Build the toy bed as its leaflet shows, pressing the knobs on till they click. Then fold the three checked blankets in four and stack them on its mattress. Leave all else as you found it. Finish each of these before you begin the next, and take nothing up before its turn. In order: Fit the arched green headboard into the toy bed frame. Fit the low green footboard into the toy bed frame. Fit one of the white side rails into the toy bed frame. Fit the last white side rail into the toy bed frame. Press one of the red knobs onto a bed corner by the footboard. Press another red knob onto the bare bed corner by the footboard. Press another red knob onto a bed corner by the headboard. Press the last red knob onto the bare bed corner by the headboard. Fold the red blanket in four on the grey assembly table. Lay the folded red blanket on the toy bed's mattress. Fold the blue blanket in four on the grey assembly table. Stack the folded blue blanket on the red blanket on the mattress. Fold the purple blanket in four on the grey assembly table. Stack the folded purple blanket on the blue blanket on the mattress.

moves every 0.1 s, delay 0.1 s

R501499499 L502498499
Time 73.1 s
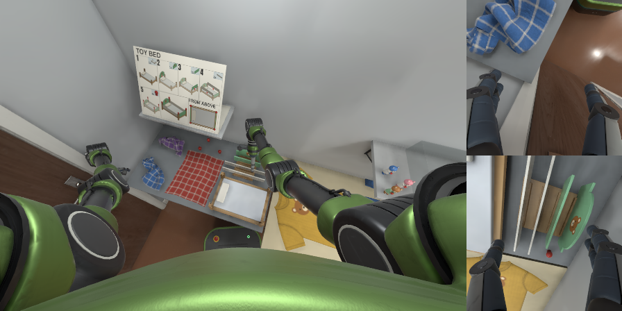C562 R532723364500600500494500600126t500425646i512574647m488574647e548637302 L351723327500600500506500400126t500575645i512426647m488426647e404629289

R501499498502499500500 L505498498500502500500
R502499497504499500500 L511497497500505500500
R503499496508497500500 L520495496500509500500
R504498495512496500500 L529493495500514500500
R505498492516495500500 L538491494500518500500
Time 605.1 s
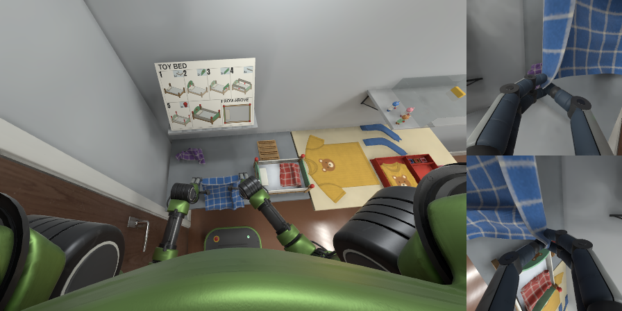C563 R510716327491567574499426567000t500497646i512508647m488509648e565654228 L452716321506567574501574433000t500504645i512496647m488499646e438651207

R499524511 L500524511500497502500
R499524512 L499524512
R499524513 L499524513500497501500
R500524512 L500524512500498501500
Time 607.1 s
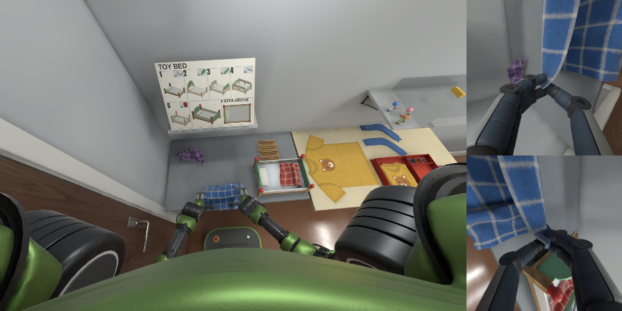C563 R510742314491565576499424565000t500497646i512508647m488509648e569654228 L453742308499565576501576435000t500504645i512496647m488499646e432650206

R502518478502500501500 L502517478502500500500
R502519479502500501500 L502519479502500500500
R502519480503500501500 L501520480502500500500
R501521481 L501521481502500500500
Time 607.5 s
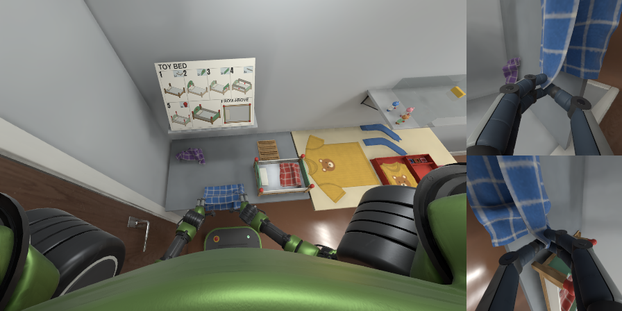C563 R511747307491563577500422563000t500497646i512508647m488509648e572653228 L453747302498563578501578437000t500504645i512496647m488499646e428649204

R501522483502500500500 L501521483502500500500
R501521486 L501520486502500500500
R501519489501500500500 L501519489
R501515492501500500500 L501515492
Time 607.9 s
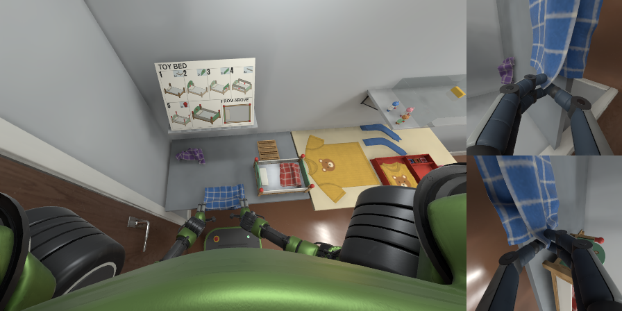C563 R511754302491561579500421561000t500497646i512508647m488509648e573653231 L454754297498561579501579439000t500504645i512496647m488499646e425649205

R500511494 L501512494
R500507496 L501507496
L500504497
hold
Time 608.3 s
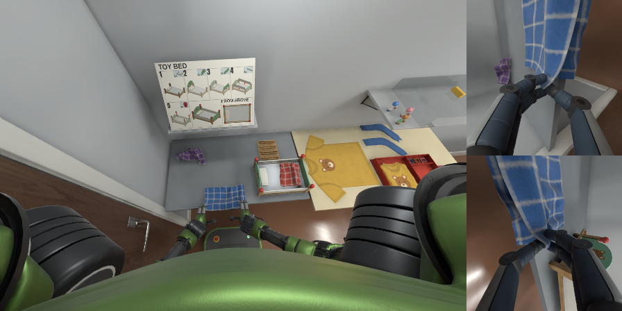C563 R511757300492560579500420561000t500497646i512508647m488509648e573654233 L454757295498561579501579439000t500504645i512496647m488499646e424650207

hold
L500500500501500500500
hold
hold
hold
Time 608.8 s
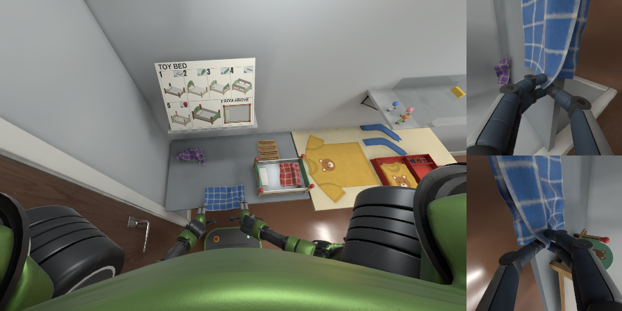C563 R511758300491560579500420561000t500497646i512508647m488509648e572654233 L454758295498560580501580440000t500504645i512496647m488499646e424650207

hold
R502500499t500516491i500486493 L500500499t500484492i500514493m500511495
R503500499t500504496i500496497m500495497 L500501498t500496497i500503497m500500499
R504501499t500482500i500515499m500514499 L499501498t500518501i500482500m500479502
R505501499t500471501i500528500m500527500 L499501498t500531501i500468500m500470501
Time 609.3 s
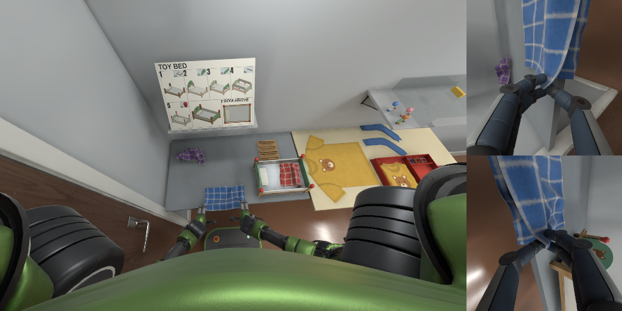C563 R512758300491560579500420561000t500497645i512508647m488509648e573654233 L454758295498560580501580440000t500504645i512496647m488499646e423650208

R505501498t500463501i500531500m500530500 L499501498t500532501i500468500m500467501
R505501498t500476500i500521500m500520500 L499502498t500523499m500477499
R505500498i500509499 L499502498t500511499
R505500499i500502500 L499502498
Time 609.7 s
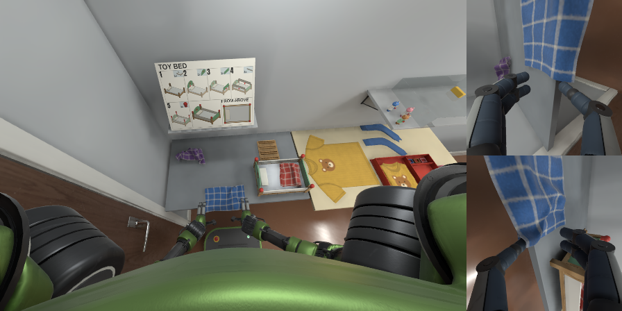C563 R513758300491560579500420561055t500464646i512535647m488536647e573654232 L454758294498560580501580440051t500535646i512466647m488467647e423650207

R505500499 Lt500501500m500498500
R505501499 L499501498
R505501498t500501500 L499501498
R505501498m500499500 L499501497
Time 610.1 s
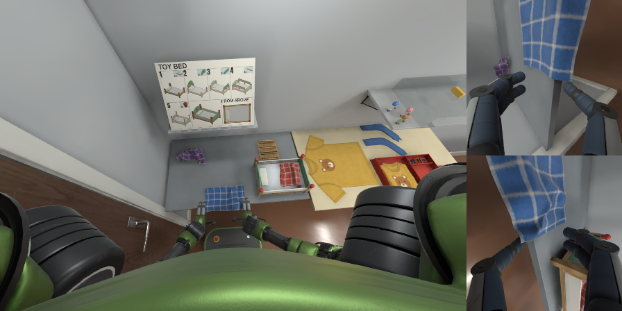C563 R515758299491560579500420561060t500461646i512538647m488538647e574653232 L453759294498560580501580440060t500539645i512462647m488462647e423650207

R505501496 L499501495
R505502494 L498502493
R504503492 L498502491
R504503491 L497502491
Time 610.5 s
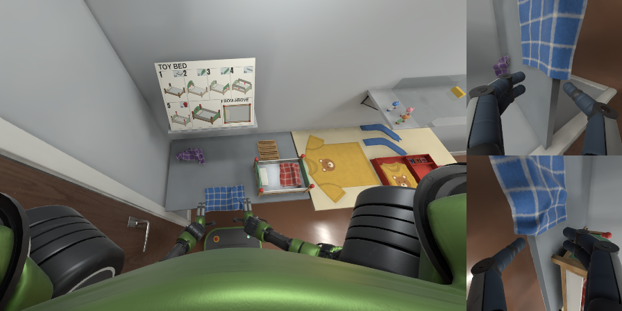C563 R516759298491560579500420561059t500461646i512538647m488538647e575653231 L453759292498560580501580440060t500539645i512462647m488462647e423649207

R504503490 L497501490
R504503490 L497501490
R504503490 L498501490
R504503491 L498501491
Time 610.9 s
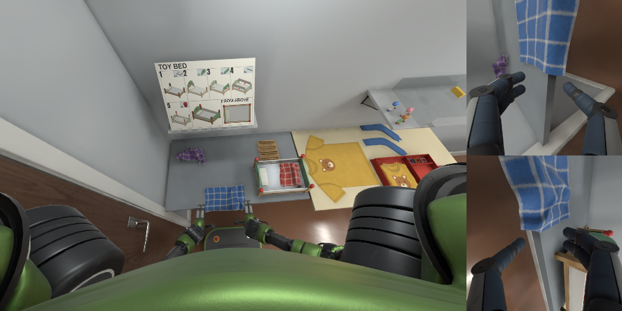C563 R517760296491560579500420561059t500461646i512538647m488538647e577653232 L452760290498560580501580440060t500539645i512462647m488462647e421649207

R503502493 L498501493
hold
hold
L500500499
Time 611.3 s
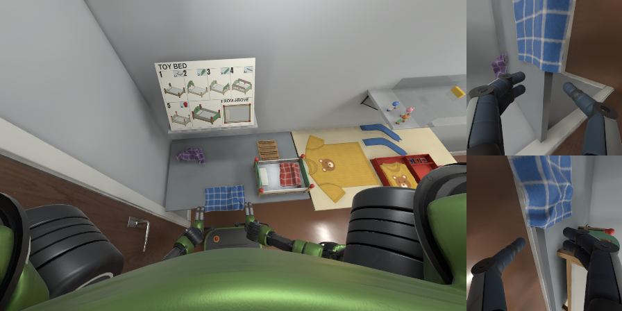C563 R518760293491560579500420561059t500461646i512538647m488538647e578652232 L451760287498560580501580440060t500539645i512462647m488462647e419648207

hold
hold
R499500500t500496500i500504500m500504500 L499496501499503500500t500504500i500496500m500496500
R497501500501500500500t500491500i500509500m500509500 L497490502497506500500
R494501500 L495482504496511500500t500504500i500496500m500496500
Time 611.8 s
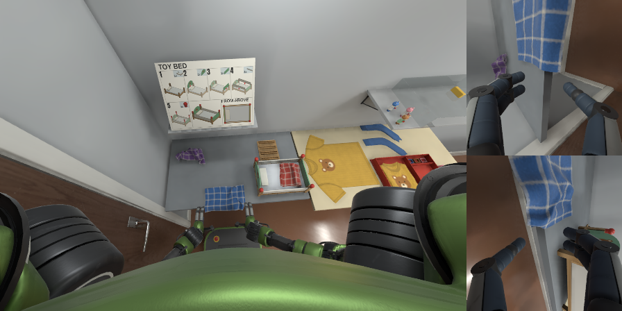C563 R518760293491560579500420561062t500460646i512539647m488539647e578652232 L451760287499561580501580439063t500540645i512461647m488461647e419648206

R492501499 L493476505495515500500
R491501499501500500500 L492470507494518501500
R490502499 L491466508493521501500
R489502500502500500500 L491466509492523502500
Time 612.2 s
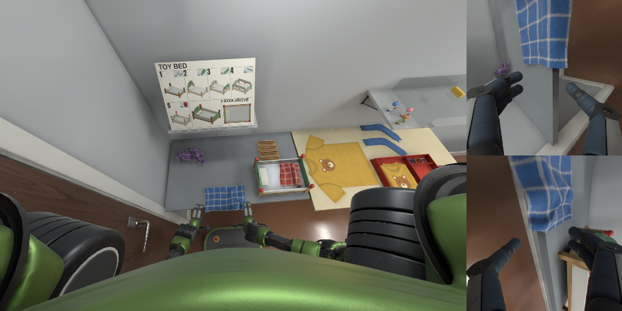C562 R516761293491559580500420560076t500453646i512546647m488546647e577653234 L449753289510565575491576435068t500543645i512458647m488458647e432646196

R488502500 L491468510492524502500
R489502500 L493474512492524502500
R488502500501500500500 L495479513492524503500
R487501500 L497485514492524504500
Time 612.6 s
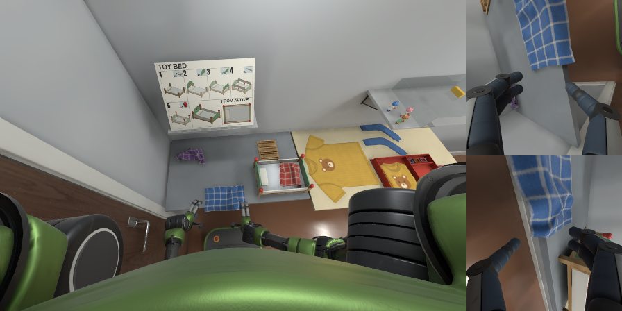C562 R512761293492558581500419558076t500453646i512546647m488546647e574654237 L447743292526572565473570434068t500543645i512458647m488458647e448645194

R488501500 L499488514492524504500
R489501499 L500490515493523505500
R488501499 L500492515493523505500
R488501499 L501492516493523506500
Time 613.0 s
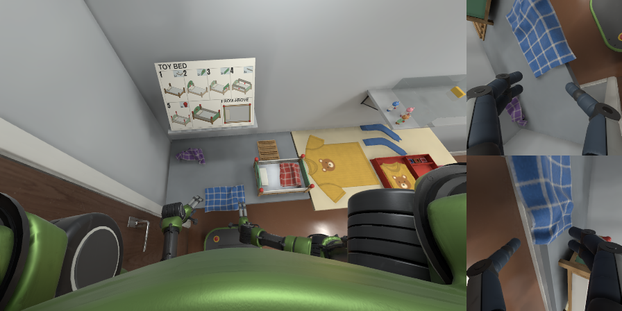C563 R509762293491558581500418558076t500453646i512546647m488546647e572655239 L447740296537578551454563437068t500543645i512458647m488458647e449649201

R488501499 L501492517493523506500
R488501499 L501492516494523507500
R488501499 L502492516494523507500
R488501499 L502492515495523507500
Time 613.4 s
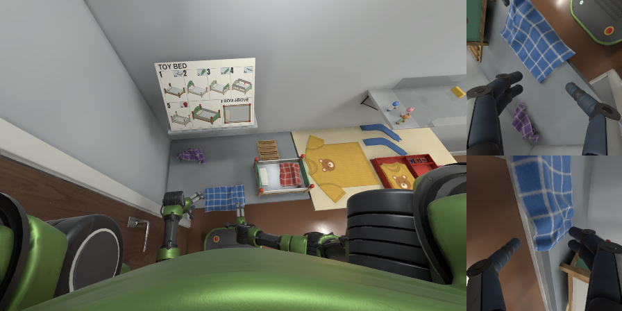C563 R505762293491558581500418558076t500453646i512546647m488546647e569655240 L447738300543583535436555447068t500543645i512458647m488458647e446652209

R489501499 L502492516495523507500
R489501499 L502492515496523508500
R488501499 L502492515496523508500
R488501499 L502492515497523508500
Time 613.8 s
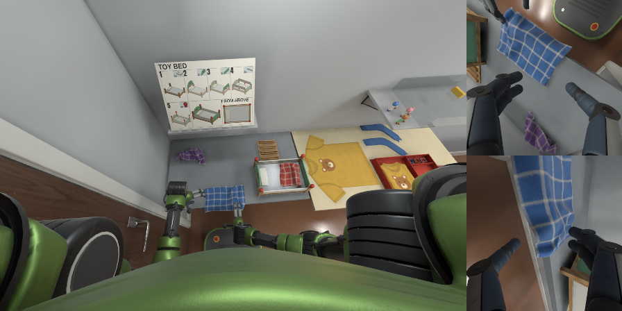C563 R502763292491558581500418558076t500453646i512546647m488546647e566656241 L448735305543588520420547462068t500543645i512458647m488458647e443654216

R488501499 L502492515497523508500
R488500499 L503493515498524508500
R488500499 L505494514499524508500
R489500499 L507497512499524507500
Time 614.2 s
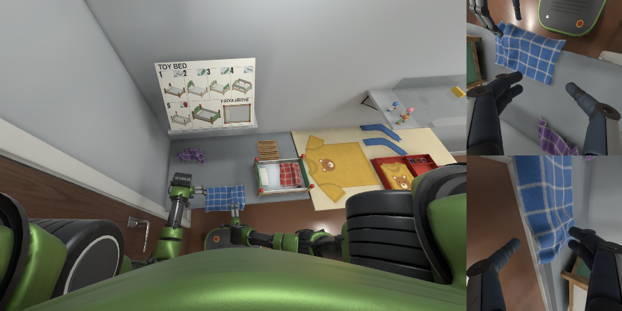C563 R498763292491558581500418558076t500453646i512546647m488546647e563656242 L449733309538592507410539482068t500543645i512458647m488458647e442656223

R489501499 L509498511500524506500
R488501499 L511500510500524505500
R488501499 L513502509501524504500
R488501499 L514503507501524504500
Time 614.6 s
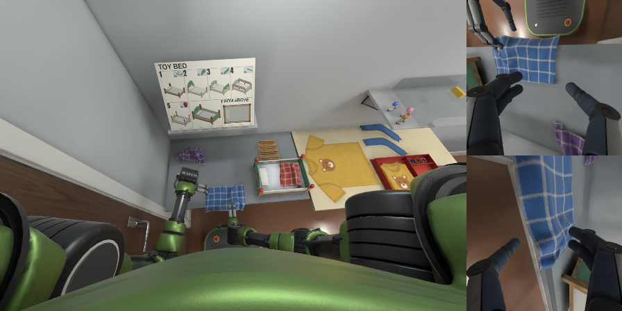C563 R494763292491558581500418558076t500453646i512546647m488546647e560657243 L451733312533594498406533506068t500543645i512458647m488458647e441656228

R489501499 L515504507501524504500
R488501500 L515503507501525504500
R489502500 L516504507501525503500
R489503501 L516503507501525503500
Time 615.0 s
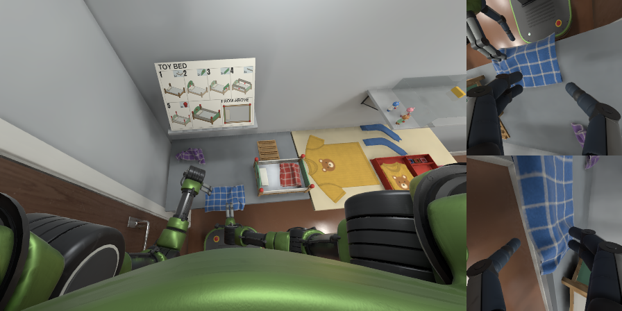C563 R491764292492558581500418558076t500453646i512546647m488546647e556657244 L455734314527596490409529531068t500543645i512458647m488458647e441657231

R490504501 L516504507502524503500
R491506502 L515504507502524503500
R491506503 L515504506502524503500
R491507504 L515504506503525502500
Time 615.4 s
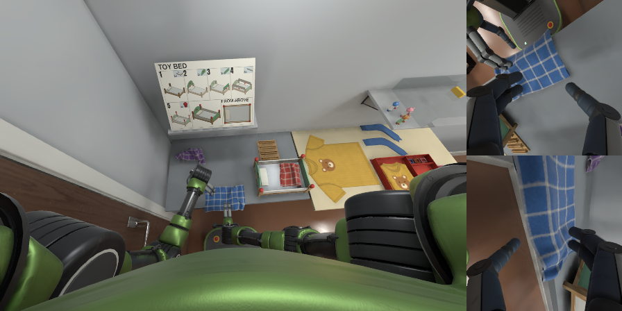C563 R488765293491558581500418558076t500453646i512546647m488546647e552657245 L460736317521597486419525553068t500543645i512458647m488458647e441657234

R492506504 L515503507503525502500
R493506505 L515503507503525502500
R494505506 L515504507503524502500
R495504508 L516505506503524502500
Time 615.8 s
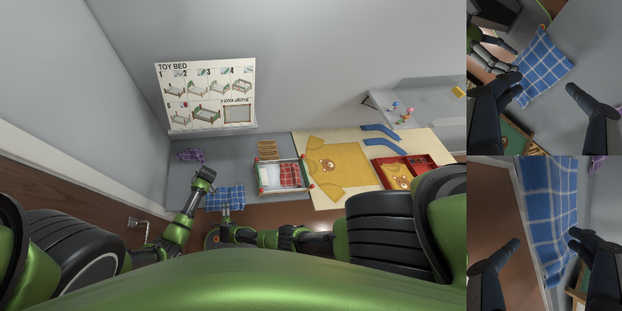C563 R485767294491558581500418558076t500453646i512546647m488546647e547657246 L464737319514598483436522573068t500543645i512458647m488458647e441657236

R496503509 L516506506503524501500
R498502510 L517509506503525501500
R498501511 L518513505502525501500
R499500511 L520518505502525500500
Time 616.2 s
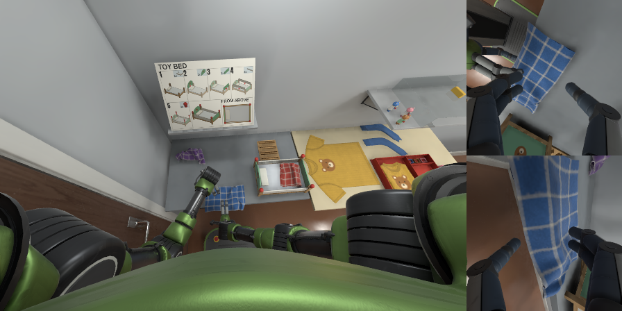C563 R484768297491558581500419558076t500453646i512546647m488546647e543657247 L469739321508598483457519588068t500543645i512458647m488458647e441657238

R499500510 L520521505501524500500
R499500510 L519521504501522500500
R499500508 L517520503500519500500
R500499507501500500500 L514516503500516500500
